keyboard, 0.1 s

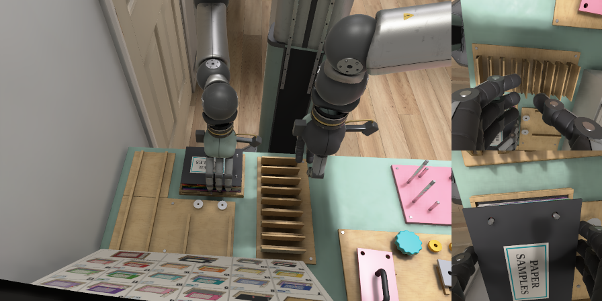R -25 734 469, -2 100 -3, -6 -3 -100, 112, tips 0 -66 146, 23 64 147, 0 64 147, -23 65 147. L 169 586 376, 0 100 -1, -6 -1 -100, 15, tips 0 17 145, 23 -16 147, 0 -15 147, -23 -16 147. Base. Camera 783, -1 82 58, 100 2 0

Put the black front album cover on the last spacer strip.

R> z4 thumb 0 -6 0 index 0 7 -2 middle 0 5 0 ring 0 8 -2 L> x1
